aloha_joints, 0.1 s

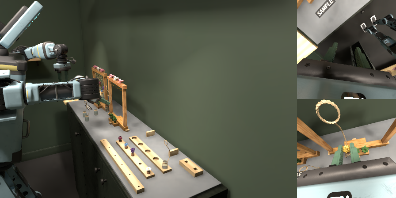R joints 100 7 -103 99 31 -84 -77, 536 45 146, 82 3 -57, 1 -100 -3, 20. L joints 135 74 -110 122 -75 97 -3, 348 362 236, -1 -1 -100, -76 -65 2, 51. Torso joints 503. Base. Camera 107 -1226 602, 47 83 -31, 87 -49 1
[2.357, 1.300, -1.912, 2.123, -1.302, 1.686, -0.055, 0.46, 1.746, 0.117, -1.791, 1.735, 0.538, -1.468, -1.347, 0.18, 0.503, 0.000, 0.000, 0.000]

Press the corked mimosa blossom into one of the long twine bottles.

[2.357, 1.300, -1.912, 2.124, -1.302, 1.685, -0.054, 0.46, 1.745, 0.081, -1.783, 1.674, 0.546, -1.437, -1.374, 0.00, 0.503, 0.000, 0.000, 0.000]
